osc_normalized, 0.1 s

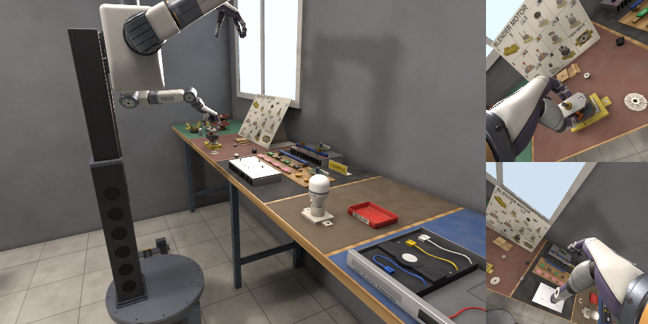R 449 47 1373, 0 0 -100, 100 0 0, 96, tips 15 -12 123, 21 106 124, 4 106 125, -13 107 122, -28 104 102. L 432 337 909, 1 0 -100, -100 -1 -1, 46, tips 15 -16 124, 24 -77 125, 6 -78 126, -10 -42 61, -21 -39 56. Camera -48 -1210 1237, 38 87 -31, 91 -40 -3

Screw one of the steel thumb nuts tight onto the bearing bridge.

[0.000, 0.000, 0.000, 0.000, 0.000, 0.000, -1.00, 0.000, 0.000, 0.000, 0.000, 0.000, 0.000, 0.000, 0.000, 0.000, 0.000, 0.000, 0.000, 0.000, 0.000, 0.000, 0.000, 0.000, 0.009, 0.000, 0.000, 0.000, 0.03, 0.000, 0.000, 0.000, 0.000, 0.000, 0.000, 0.000, 0.000, 0.000, 0.000, 0.000, 0.000, 0.000, 0.000, 0.000]
